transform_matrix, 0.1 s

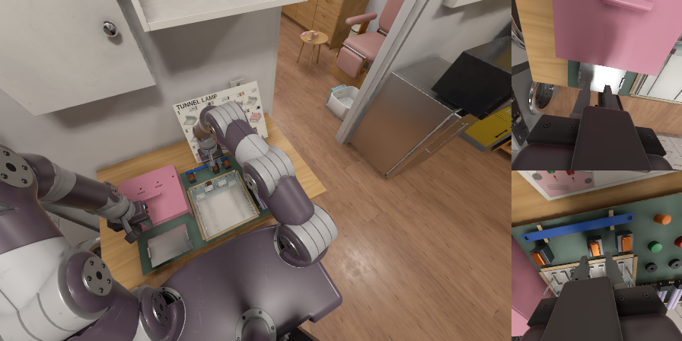R 547 -92 79, -2 -1 -100, 0 -100 1, 31. L 351 216 180, 0 1 -100, -1 -100 -1, 24. Base. Camera 7 -31 829, 48 -25 -84, -45 -89 0
right matrix: 1.000 -0.004 -0.022 0.547 -0.004 -1.000 -0.008 -0.092 -0.022 0.008 -1.000 0.079; gripper: 0.031
left matrix: 1.000 -0.010 0.000 0.351 -0.010 -1.000 0.008 0.216 -0.001 -0.008 -1.000 0.180; gripper: 0.024
base: 0.000 0.000 0.000

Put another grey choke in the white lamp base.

right matrix: 1.000 -0.004 -0.013 0.552 -0.004 -1.000 -0.003 -0.087 -0.013 0.003 -1.000 0.076
left matrix: 1.000 -0.008 -0.003 0.351 -0.008 -1.000 0.008 0.216 -0.003 -0.008 -1.000 0.180
